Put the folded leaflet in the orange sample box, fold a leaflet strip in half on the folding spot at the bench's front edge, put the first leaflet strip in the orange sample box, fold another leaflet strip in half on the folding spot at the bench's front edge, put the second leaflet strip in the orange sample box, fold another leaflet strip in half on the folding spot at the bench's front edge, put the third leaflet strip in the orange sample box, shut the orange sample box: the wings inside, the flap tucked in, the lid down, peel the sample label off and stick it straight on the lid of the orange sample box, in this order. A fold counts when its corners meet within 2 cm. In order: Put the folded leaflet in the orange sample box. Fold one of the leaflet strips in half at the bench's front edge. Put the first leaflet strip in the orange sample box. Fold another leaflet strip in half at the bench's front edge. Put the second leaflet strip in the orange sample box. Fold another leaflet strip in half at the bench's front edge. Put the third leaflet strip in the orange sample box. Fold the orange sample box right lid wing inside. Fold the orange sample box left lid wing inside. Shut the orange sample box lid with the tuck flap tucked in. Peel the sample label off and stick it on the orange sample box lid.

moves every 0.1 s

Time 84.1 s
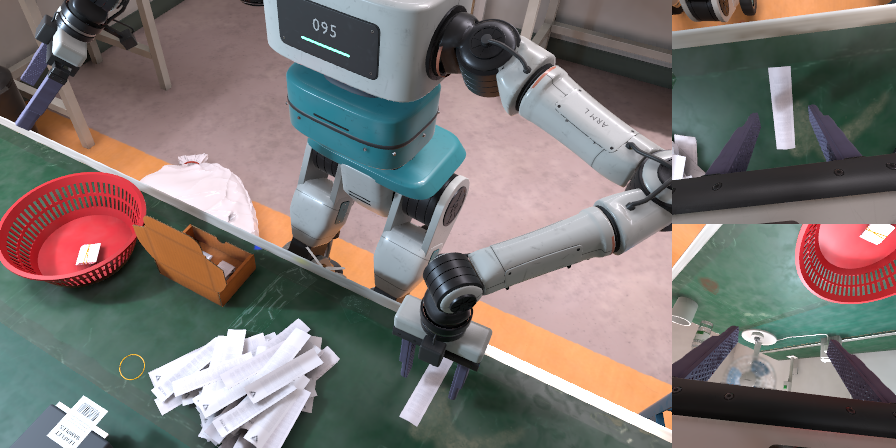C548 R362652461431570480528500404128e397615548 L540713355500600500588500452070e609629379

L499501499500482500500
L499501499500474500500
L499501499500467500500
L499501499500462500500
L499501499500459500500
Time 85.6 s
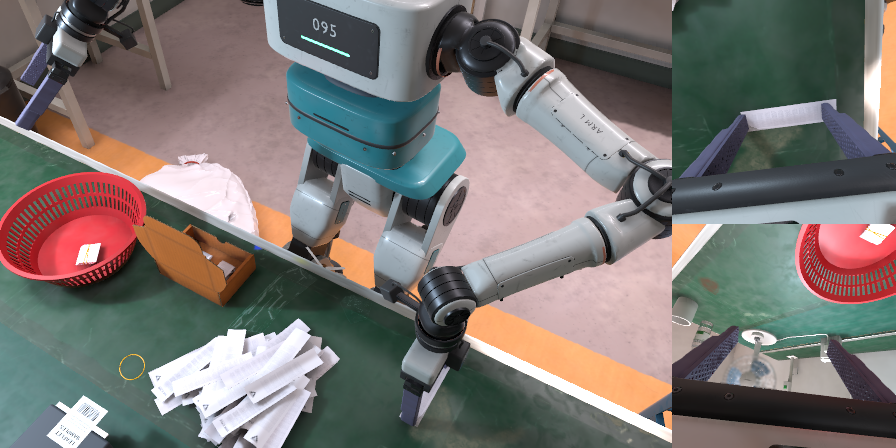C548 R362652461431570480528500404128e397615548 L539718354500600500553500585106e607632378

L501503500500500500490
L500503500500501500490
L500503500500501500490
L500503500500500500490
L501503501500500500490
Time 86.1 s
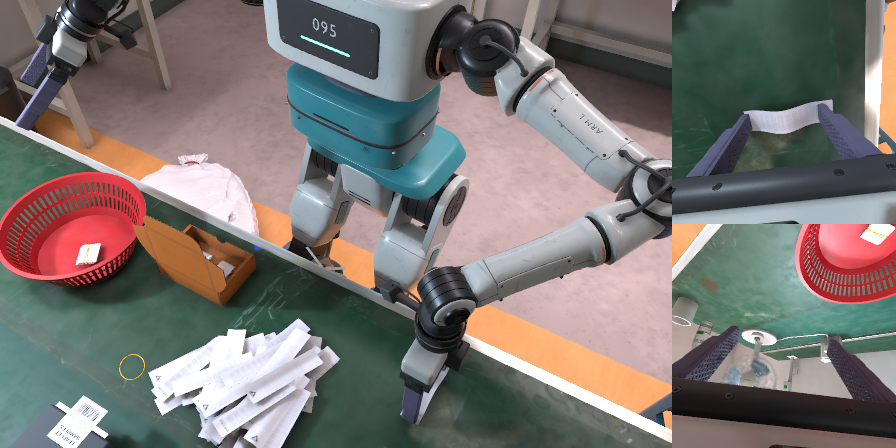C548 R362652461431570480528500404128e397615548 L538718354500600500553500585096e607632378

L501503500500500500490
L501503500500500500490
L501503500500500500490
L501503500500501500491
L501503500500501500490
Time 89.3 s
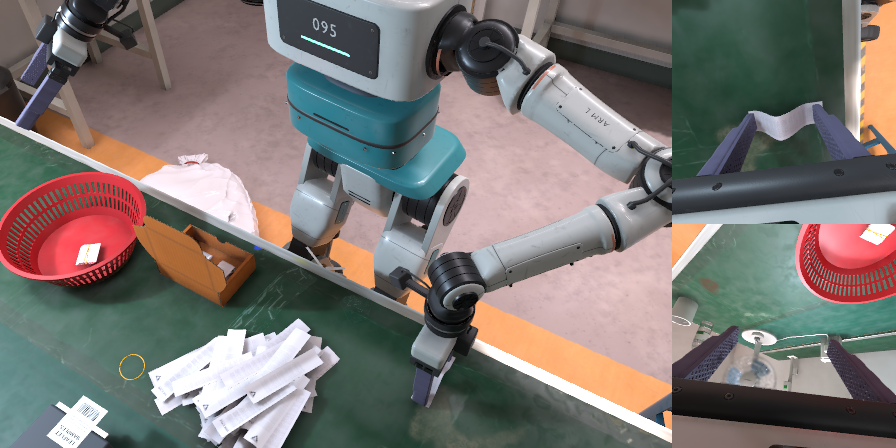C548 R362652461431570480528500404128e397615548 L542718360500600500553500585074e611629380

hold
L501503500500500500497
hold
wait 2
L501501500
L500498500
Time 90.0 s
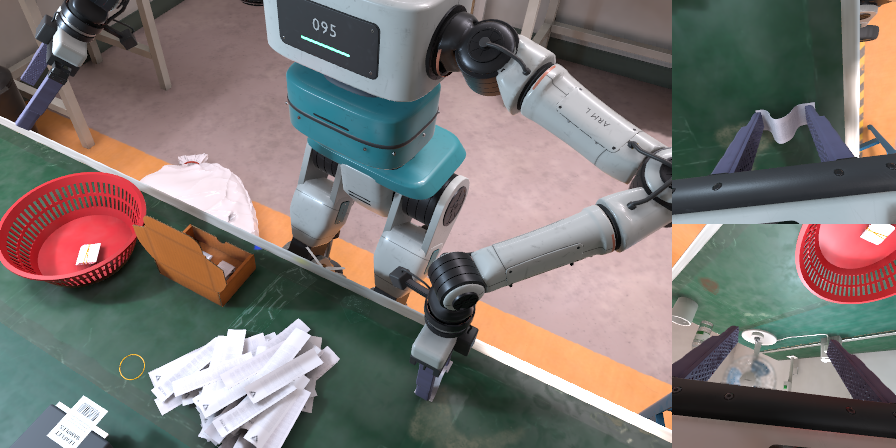C548 R362652461431570480528500404128e397615548 L542718360500600500553500585061e611629381

L500495500
L500494500500500500490
L500496500500500500490
L500499500500500500490
hold
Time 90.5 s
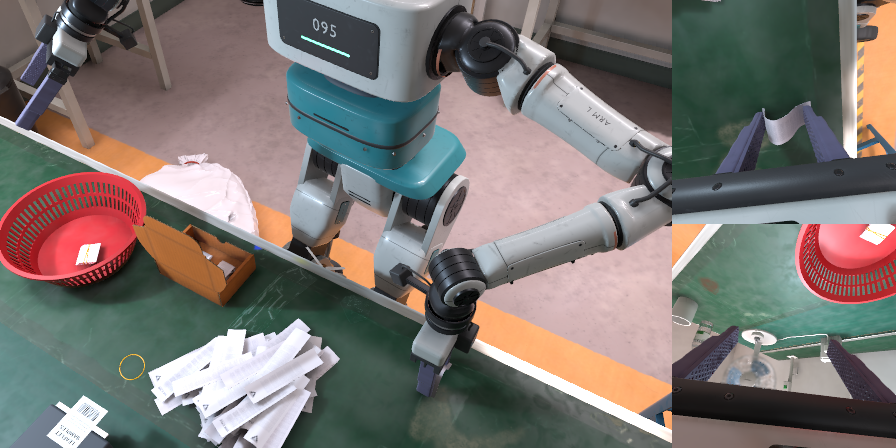C548 R362652461431570480528500404128e397615548 L542716360500600500553500585051e612629381

L500500500500500500490
L500500500500500500490
L500500500500500500490
L500500500500500500490
L500500500500500500490
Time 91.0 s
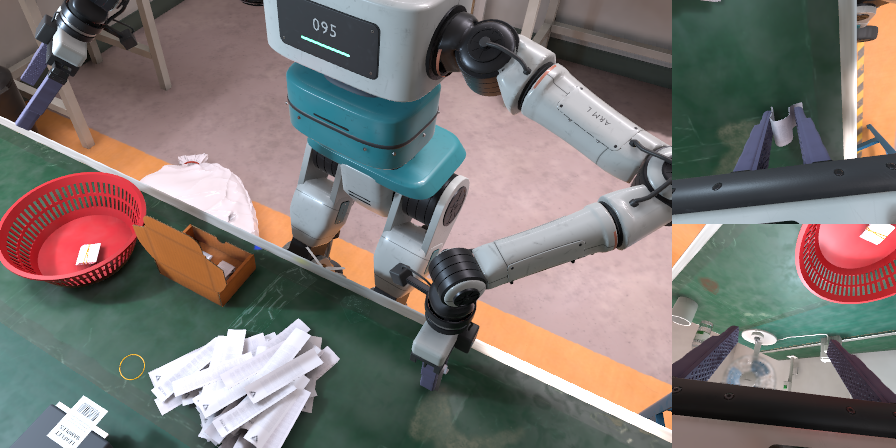C548 R362652461431570480528500404128e397615548 L542716360500600500553500585031e612629381

hold
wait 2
L500500500499500500500
L501499501495500503500
L502498502490500506500
L503496502484500510500
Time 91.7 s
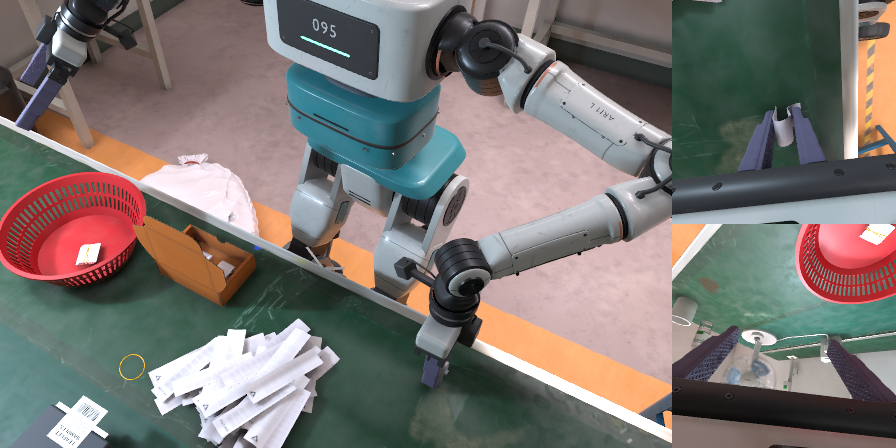C548 R362652461431570480528500404128e397615548 L543716360496600492553509585025e615626383

L502495503481500512500
L501494504484500510500
L500495503490500507490
L500498501495500504490
L500500500498500501490
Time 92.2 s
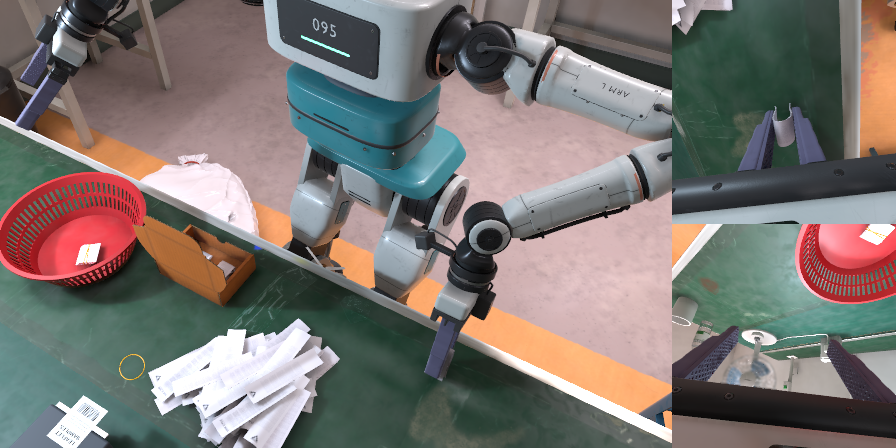C548 R362652461431570480528500404128e397615548 L543713361480593468549537579021e623617392

L500501500500500500490
L500500500501500500493
L501500499500500500493
L500500499
hold
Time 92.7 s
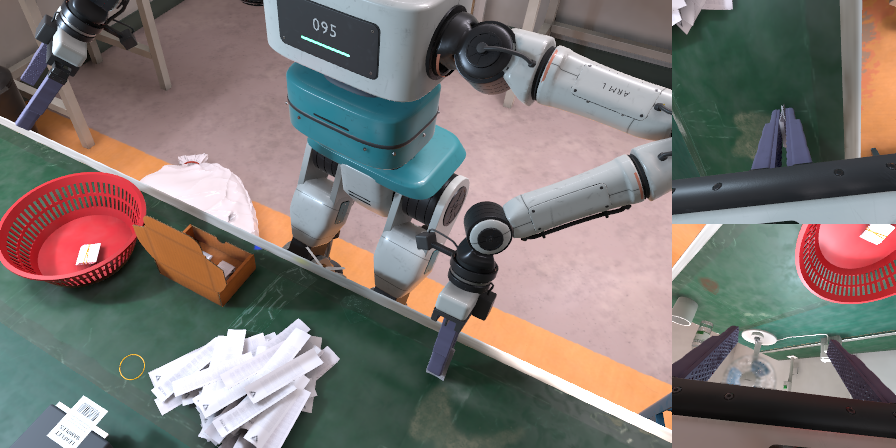C548 R362652461431570480528500404128e397615548 L543713361480593468549538579006e623617392

L500500500500500500495
hold
L500500500500500500540
L500500500500500500540
L500500500500500500540
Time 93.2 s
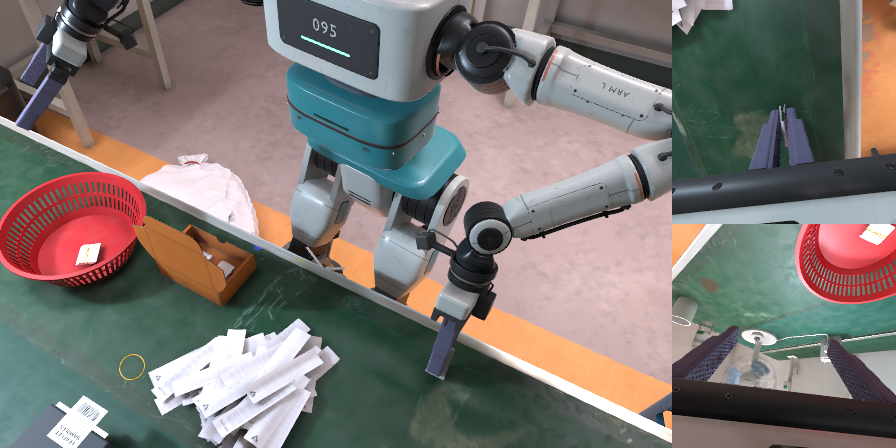C548 R362652461431570480528500404128e397615548 L543713361480593468549538579010e623617392

L500500500500500500540
L500500500500500500538
hold
hold
hold
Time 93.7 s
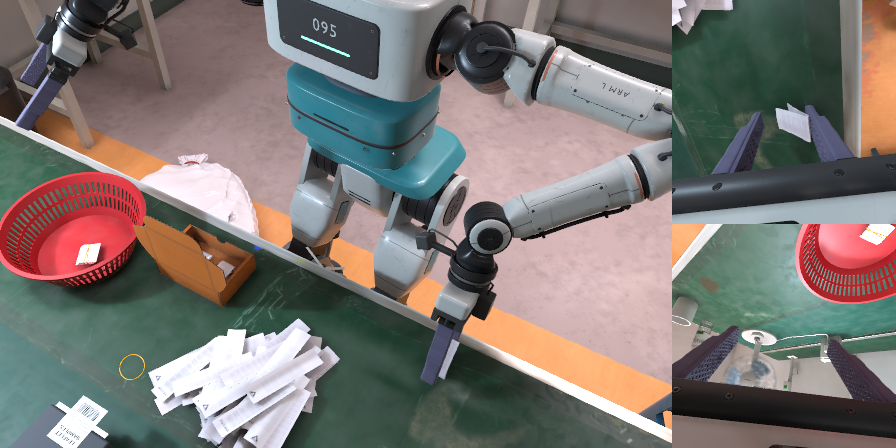C548 R362652461431570480528500404128e397615548 L543713361480593468549538579069e623617392

hold
hold
L500499500501500499530
L502496503505500497500
L504493506510500494500
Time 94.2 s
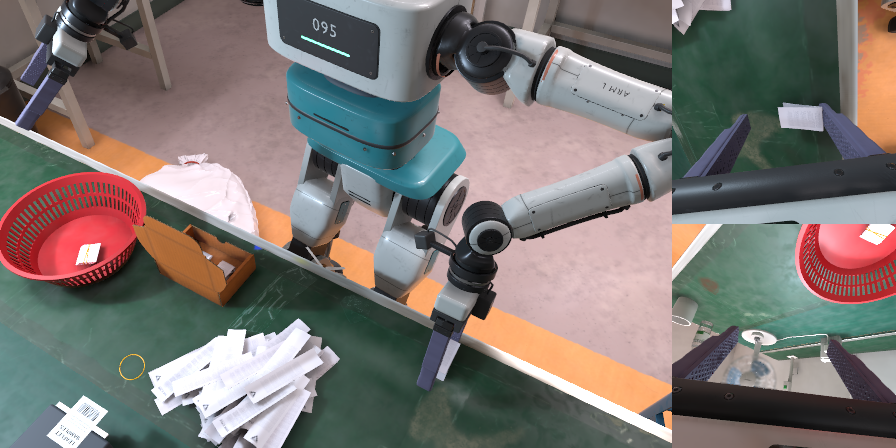C548 R362652461431570480528500404128e397615548 L544713362482594471549534580100e623617391

L506488508516500490500
L507484511519502488460
L505485511516511489460
L503490508511522492460
L502494504505535495500
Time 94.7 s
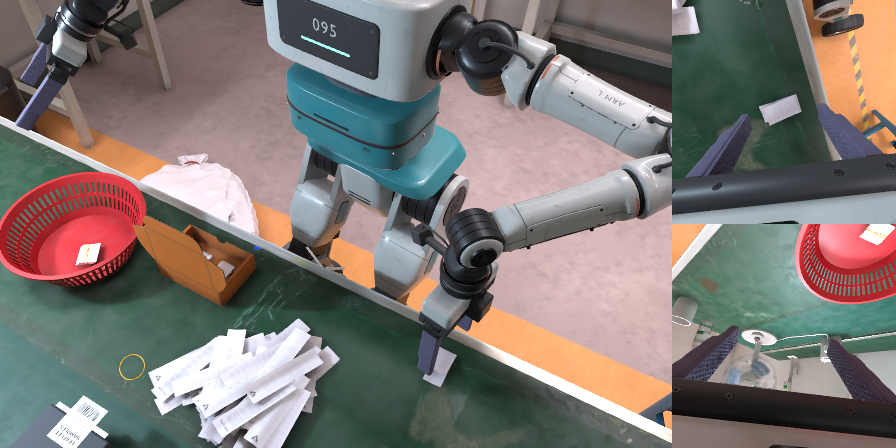C548 R362652461431570480528500404128e397615548 L546705367499600500571500570085e618622386

L501497501501544498460
L501499500500548500500
L500500500500548500500
L500499499500547500500
L500499500500545500500
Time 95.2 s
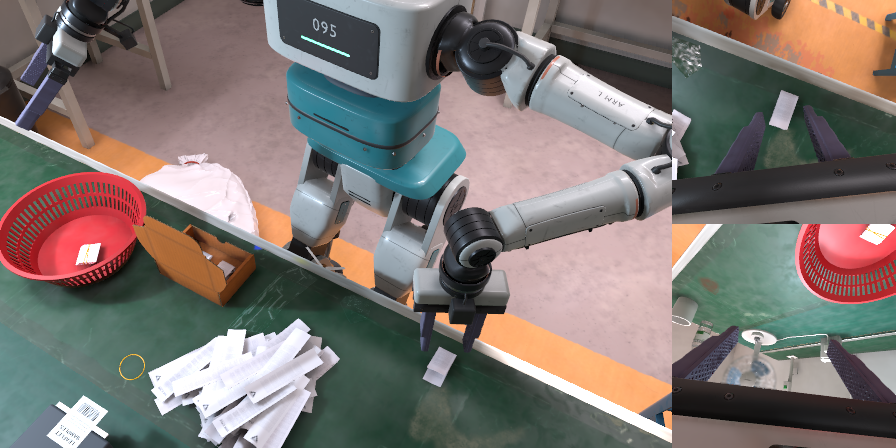C548 R362652461431570480528500404128e397615548 L547705367500600500599500488056e618622386

L500499500500538500500
L500499500500530500500
L500499500500521500500
L500500500500512500500
L500500500500505500500
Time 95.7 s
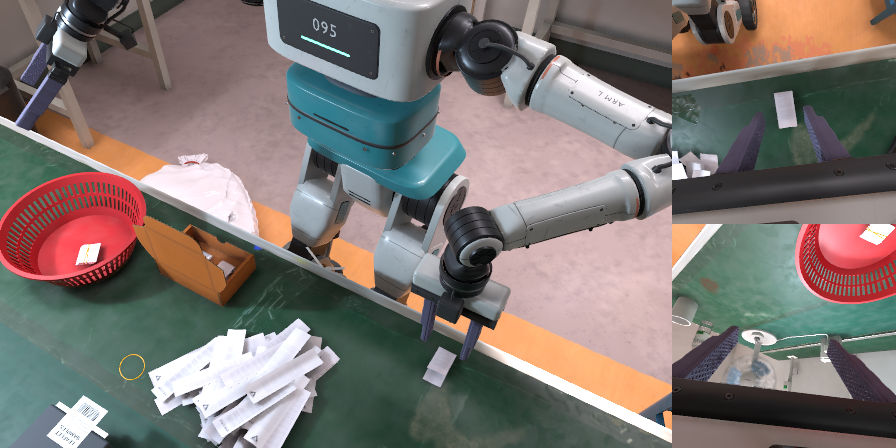C548 R362652461431570480528500404128e397615548 L547704367500600500585500448056e618622386

hold
hold
L500501500500495500478
L500501500500489500500
L500503500500480500500
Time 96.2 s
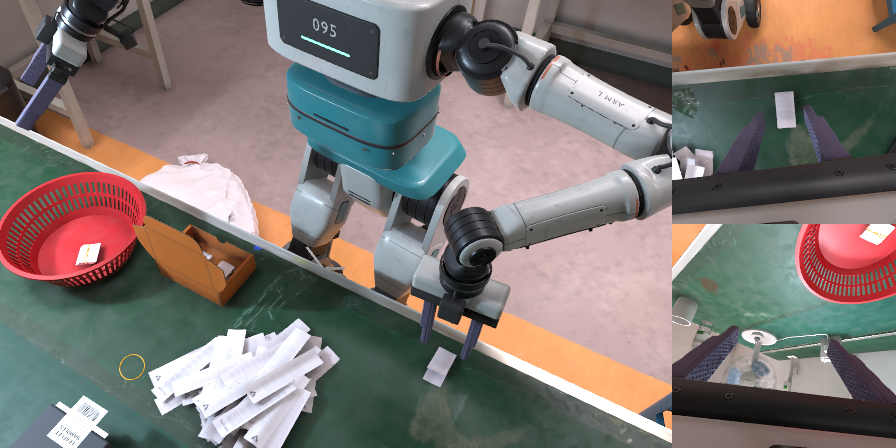C548 R362652461431570480528500404128e397615548 L547705367500600500591500458055e618622386

L500504500500473500500
L501505500500466500500
L501505499500461500500
L500505499500459500500
L500505500500458500500
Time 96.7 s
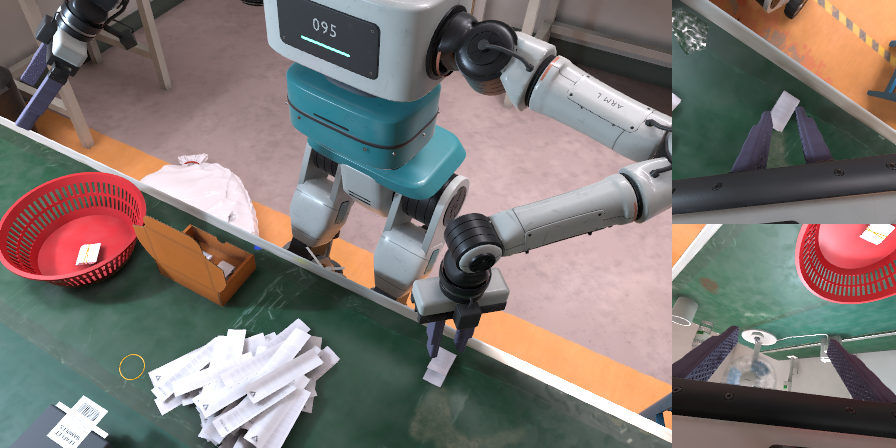C548 R362652461431570480528500404128e397615548 L547707367500600500596500526034e618623386

L500505500500458500500
L500505500500459500500
L500505500500463500500
L501505500500468500500
L501507500499477500500
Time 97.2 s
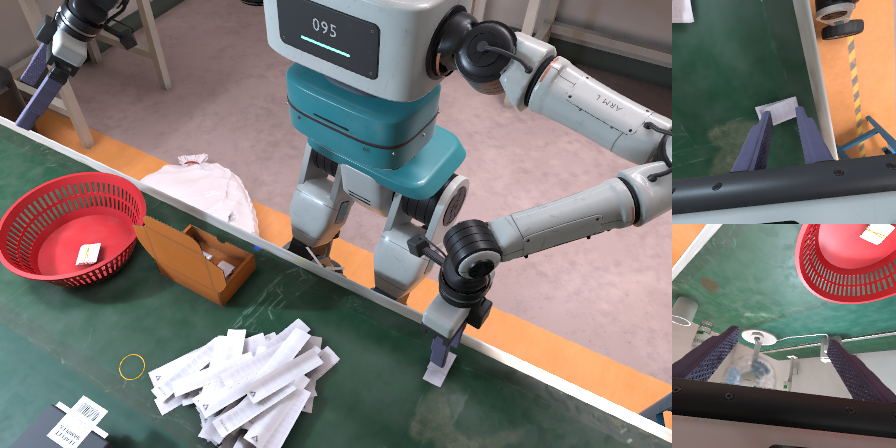C548 R362652461431570480528500404128e397615548 L547710367500600500558500582034e617624385

L500510500499487500500e498500497
L499513500500494500500
L499514498
L499512498
L498507496
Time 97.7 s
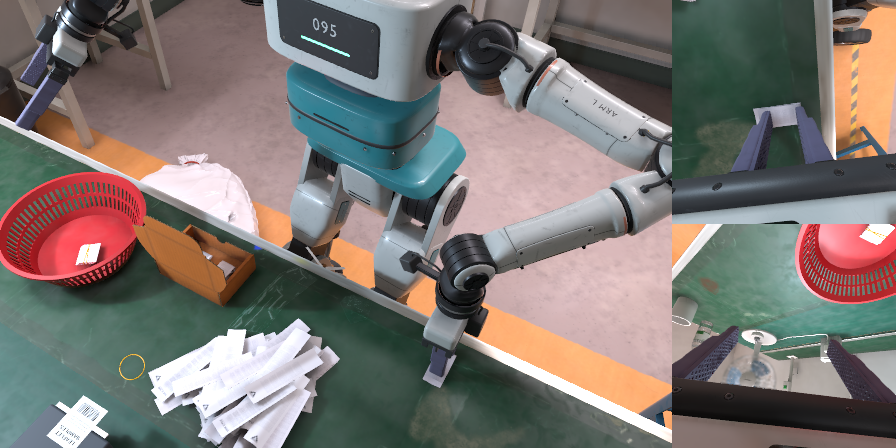C548 R362652461431570480528500404128e397615548 L547717366500600500551500586034e616625384

L498507496
L498508497
hold
L500503499
L500493499
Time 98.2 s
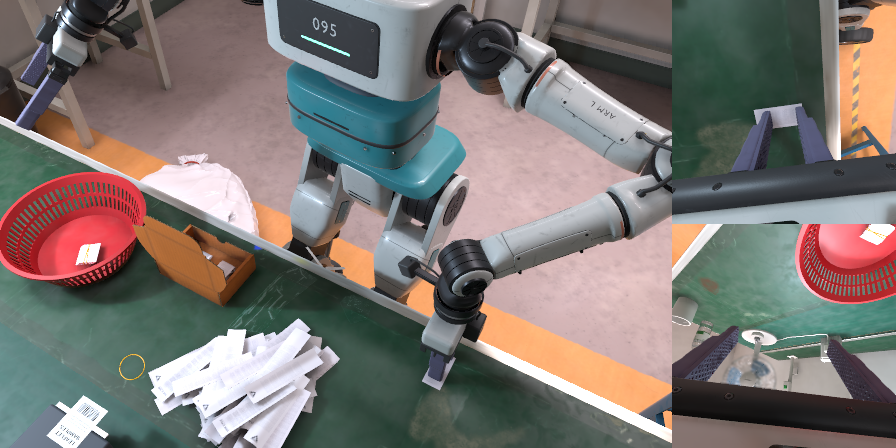C548 R362652461431570480528500404128e397615548 L546718365500600500551500586034e615626383

L499482499500502500522
L499480500500512500500
L500485500500525500500
L500490499500536500500
L499492499500543500500
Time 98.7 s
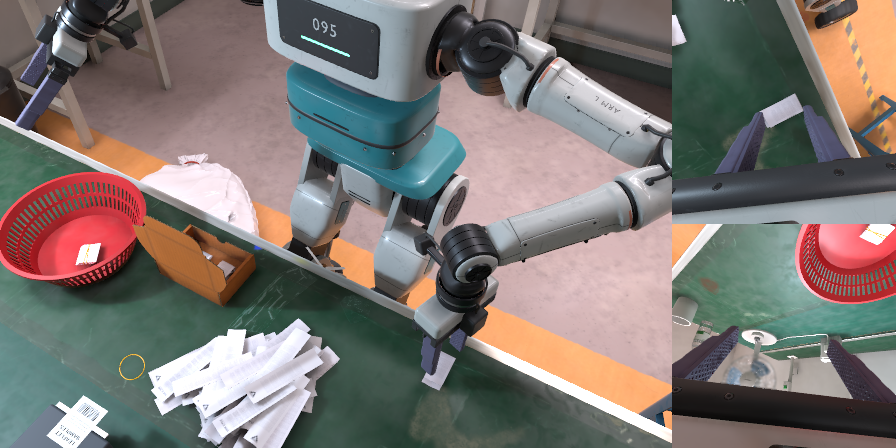C548 R362652461431570480528500404128e397615548 L546710365500600500582500557056e616624384

L499492499500546500500
L500492499500547500500
L500493499500547500500
L499493499500545499500
L499494499500538499500
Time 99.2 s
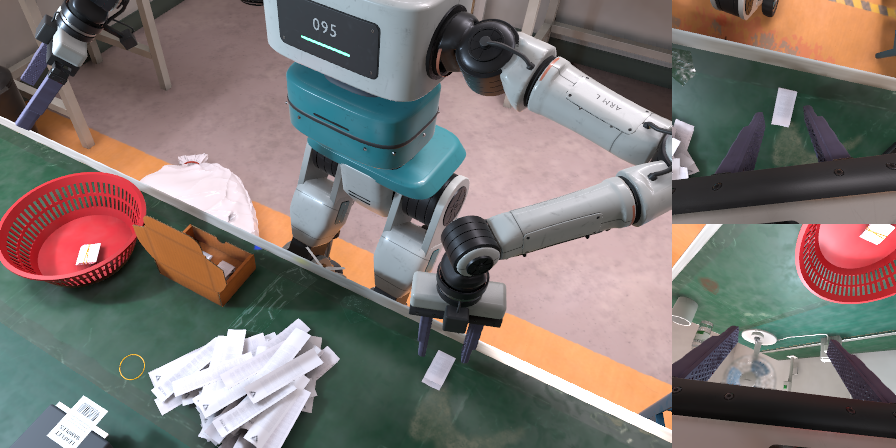C548 R362652461431570480528500404128e397615548 L545705364500600500597500475056e616623384

L500495500501530500500
L500497500501520500500
L500498499500512500500
hold
L500500500500501500500
